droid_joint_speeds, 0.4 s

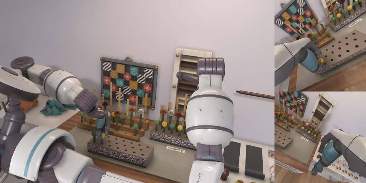R joints -32 83 115 107 95 -99 10, 488 -627 370, 0 0 -100, 100 0 0, 119, tips 21 -14 152, 30 130 154, 6 130 155. L joints 140 13 -91 124 68 -97 109, 555 -161 125, -1 0 -100, -100 1 1, 21, tips 20 -37 153, 31 -79 153, 5 -77 150. Torso joints 284. Base. Camera -540 -725 860, 87 31 -38, 36 -93 5

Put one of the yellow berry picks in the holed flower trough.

[0.00, 0.00, 0.00, 0.00, 0.00, 0.00, 0.00, 0.00, 0.000, 0.000, 0.000, 0.000, 0.000, 0.000, 0.000, 0.000, 0.000, 0.00, 0.00, 0.00, 0.00, 0.00, 0.00, 0.00, 0.71, -0.003, 0.028, 0.003, -0.002, -0.016, 0.001, 0.000, -0.016, 0.002, 0.000, 0.000, 0.000, 0.000]
